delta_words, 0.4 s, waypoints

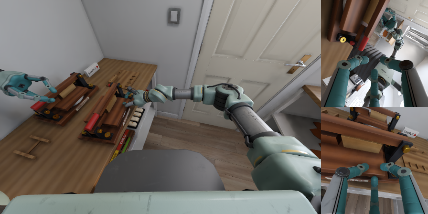R -197 470 436, -84 48 25, 39 20 90, 32, tips 0 -24 147, 21 12 147, -21 12 147. L -446 302 308, 87 47 -13, 36 -44 82, 32, tips 0 24 146, 21 -12 146, -21 -12 147. Base. Camera 555, 0 77 64, 100 0 0

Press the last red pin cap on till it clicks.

R right 0 tipaway 0 open 1t500500500i500500500m500500500 L right 0 tipaway 0 close 1t500499500i500501500m500500500 B500500500
